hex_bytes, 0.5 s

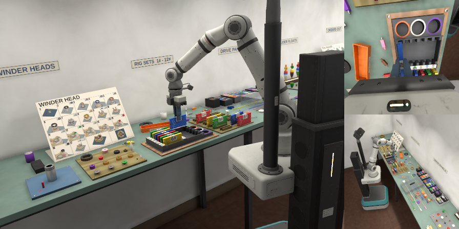R -7 420 1344, 0 100 0, 56 0 -83, 9. Base. Camera 509, -2 28 96, 100 8 0

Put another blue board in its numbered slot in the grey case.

7FB80089B800800800FFF800800800
